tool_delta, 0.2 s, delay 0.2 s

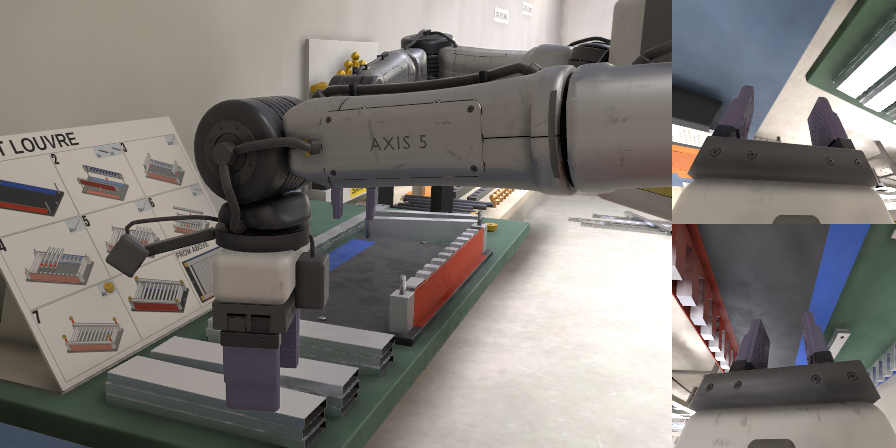R 32 240 1136, 1 100 0, -99 1 16, 41. L -52 240 529, 0 100 0, 12 0 99, 66. Base. Camera 365, 0 23 97, 100 -2 0

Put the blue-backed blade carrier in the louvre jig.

R416564503500500505500 L500500500 B500500500
